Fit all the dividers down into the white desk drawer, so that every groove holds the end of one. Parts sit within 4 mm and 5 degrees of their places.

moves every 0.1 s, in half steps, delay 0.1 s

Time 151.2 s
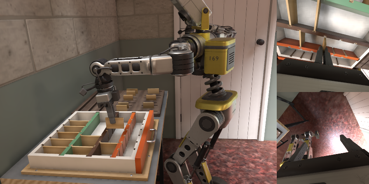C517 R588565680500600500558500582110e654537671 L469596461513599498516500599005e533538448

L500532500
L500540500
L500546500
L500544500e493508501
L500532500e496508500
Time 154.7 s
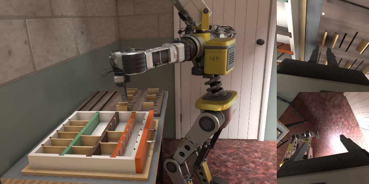C517 R588565680500600500558500582110e654537671 L476598539507600498516501599026e493539468

L510500606501500503500e430496589
L509500608503500504500e439496597
L509500608e448498602
L510500606501500503500
L510500606
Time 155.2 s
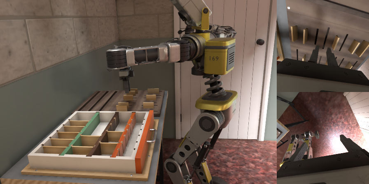C517 R588565680500600500558500582110e654537671 L479598565505600499516500599026e475539494

L510500606501500503500
L510502606503500504500
L510504606e494500605
L508514601e502500599
L506524588503500504500
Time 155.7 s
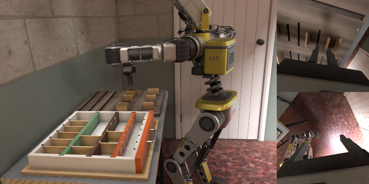C517 R588565680500600500558500582110e654537671 L482598597502600499516500599026e469539524

L504524562
L502518538501500503500
L500510516
hold
L500502500
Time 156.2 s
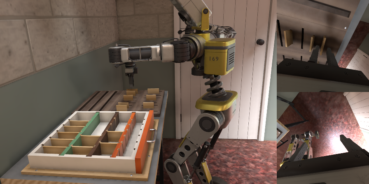C517 R588565680500600500558500582110e654537671 L483603610500600499516500599026e471541539

hold
L500502500
L501512498
L501526498
L500532500
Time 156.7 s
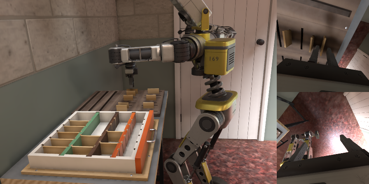C517 R588565680500600500558500582110e654537671 L483605610500600500516500599026e471542539

L500532500
L500522500
L498512499
hold
L500502500
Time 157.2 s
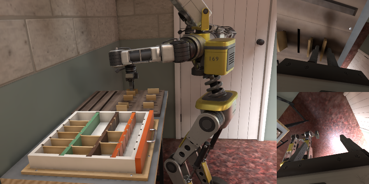C517 R588565680500600500558500582110e654537671 L483611609500600500516500599026e471546539

L500500500500500500474
hold
L500500500
hold
L500498500
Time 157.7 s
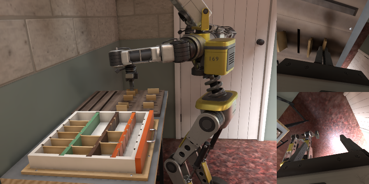C517 R588565680500600500558500582110e654537671 L483611610500600500516500599005e471546539

L500490500
L500478500
L500462500
L499446497
L498434483
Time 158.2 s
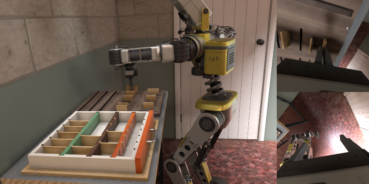C517 R588565680500600500558500582110e654537671 L483605609500600500516500599005e471544539

L498432462e493464459
L497446436e491468438
L494466412e493480414
L492484399e498492401
L492496395e506502395
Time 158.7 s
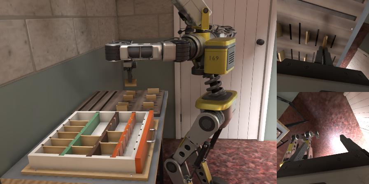C517 R588565680500600500558500582110e654537671 L481591593500600500516500599005e469536525

L493500393e515502391
L493502393e524502392
L493500393e534504390
L493500393e543506394
L492500395e553506397
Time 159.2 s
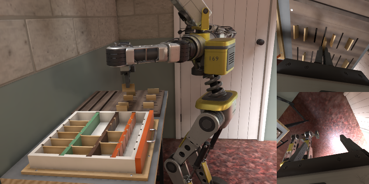C517 R588565680500600500558500582110e654537671 L479591567500600500516500599005e474536495

L492500395e564506398
L493500393
L491500392
L490500394
L492500395
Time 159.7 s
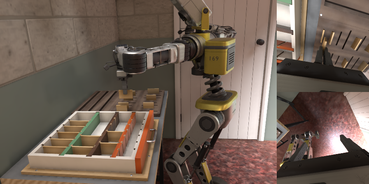C517 R588565680500600500558500582110e654537671 L477591535500600500516500599005e493538467

L493500393
L493500393e597512453
L490500394
L490500394
L491500392
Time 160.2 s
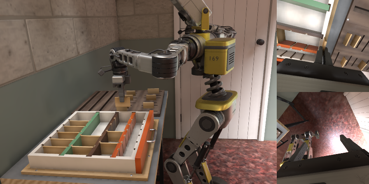C517 R588565680500600500558500582110e654537671 L475591506500600500516500599005e519541452

L492500395e573508484
L494504400e558508491
L493506409e544504495
L494506433
L497508460
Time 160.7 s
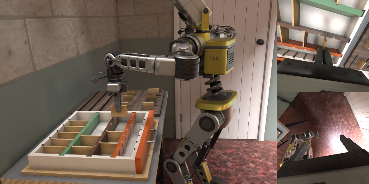C517 R588565680500600500558500582110e654537671 L473592481500600500516500599005e537542448

L499506481
L498502495
hold
hold
L499512502
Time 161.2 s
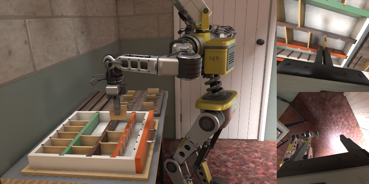C517 R588565680500600500558500582110e654537671 L472593475500600500516500599005e539542448

L499524502
L500526500
L500526500
L500532500
L500540500e500508500
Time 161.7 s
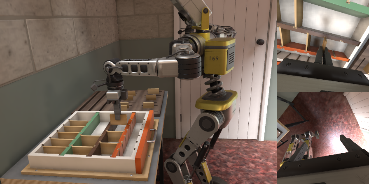C517 R588565680500600500558500582110e654537671 L472599476500600500516500599005e539542448

L500544500
L500544500
L500534500
L500520500
L500508500
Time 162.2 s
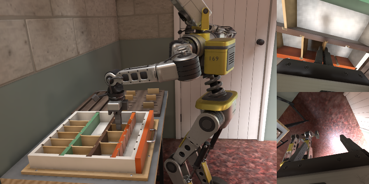C517 R588565680500600500558500582110e654537671 L472610476500600500516500599005e538542448

hold
hold
L500502500500502500521
hold
hold
hold
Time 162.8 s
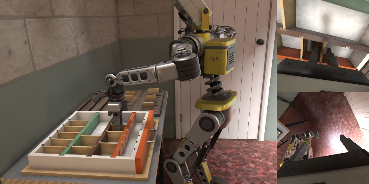C517 R588565680500600500558500582110e654537671 L472610476500600500517500599026e538542448

L500496500
L500488500
L502476501
L500464500
L502456513e503502499
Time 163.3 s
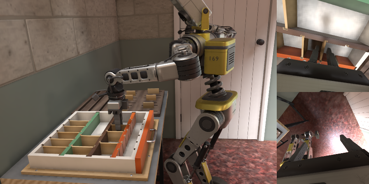C517 R588565680500600500558500582110e654537671 L472608476500600500517500599026e538542448

L506454538e496502500
L510462565e481500501
L510480588e461498504
L511494603e442500509
L513500608e430498514
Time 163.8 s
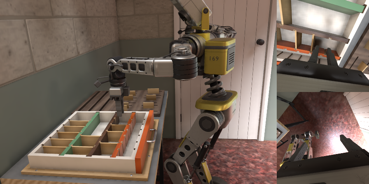C517 R588565680500600500558500582110e654537671 L474598489500600500517501599026e534542448

L513500608e424494517
L513500608e414494527
L514500606e410494534
L517500606e405492543
L521500606
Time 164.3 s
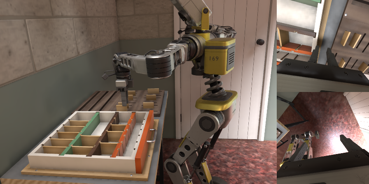C517 R588565680500600500558500582110e654537671 L478598518500600499517501599026e512541455

L526500606
L529500603
L533500601
L538500599e423488597
L543500600
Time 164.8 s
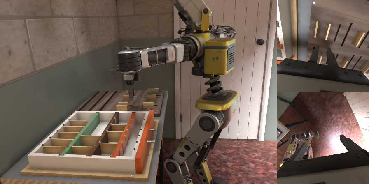C517 R588565680500600500558500582110e654537671 L486598546500600499517501599026e486538475

L547500597502498501500
L550500594
L553500594
L556500593e476494626
L556500593
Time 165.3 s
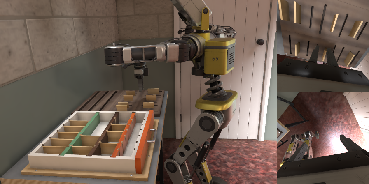C517 R588565680500600500558500582110e654537671 L497598570500600499516501599026e471537507

L556500593
L552508588
L545522584
L532526570
L519522547
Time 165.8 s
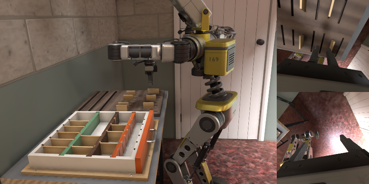C517 R588565680500600500558500582110e654538672 L513600597500600499516501599026e471538540

L509514525
hold
L502502501
hold
hold
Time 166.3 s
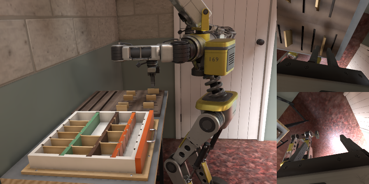C517 R588565680500600500558500582110e654538672 L516603604500600500516500599026e473540547

L498514499
L498528499
L500532500e500512500
L500530500e503508504
L500522500
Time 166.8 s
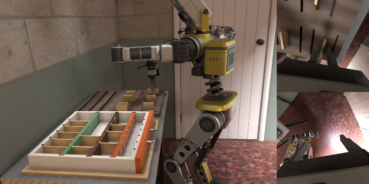C517 R588565680500600500558500582110e654537671 L516608604500600500516500599026e473543547

L500514500
hold
hold
L500500500500500500474
hold
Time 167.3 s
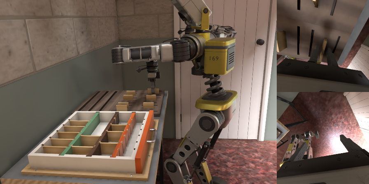C517 R588565680500600500558500582110e654537671 L516611604500600500516500599026e474544547

hold
hold
L500498500
L500490500
L500478500
L500462500
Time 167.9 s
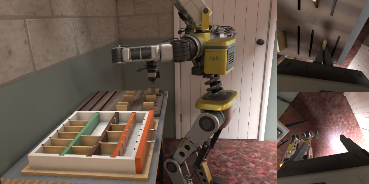C517 R588565680500600500558500582110e654537671 L516611604500600500516500599005e474543547

L499446497
L493434484
L485432466
L470446442
L459466422
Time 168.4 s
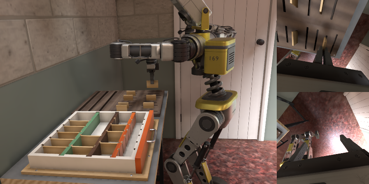C517 R588565680500600500558500582110e654537671 L515598602500600500516500599005e472536542

L450484413
L448496409e498496384
L449500407e508496379
L449500407
L449500407
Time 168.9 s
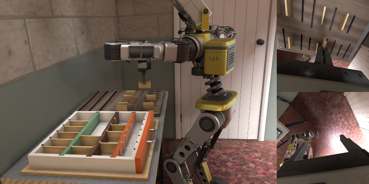C517 R588565680500600500558500582110e654537671 L503591580500600500516500599005e470534512

L450502406
L452500405
L456500402
L462500401
L464500400
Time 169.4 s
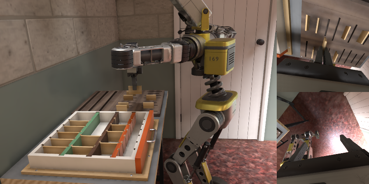C517 R588565680500600500558500582110e654537671 L488591551500600500516500599005e483537479

L468500397
L472500398
L480500397
L483500394e598514452
L486500394
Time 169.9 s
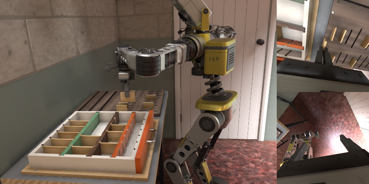C517 R588565680500600500558500582110e654537671 L480591523500600500516500599005e508540457

L487500396
L487502401
L486504410e562510487
L490508432
L493510459
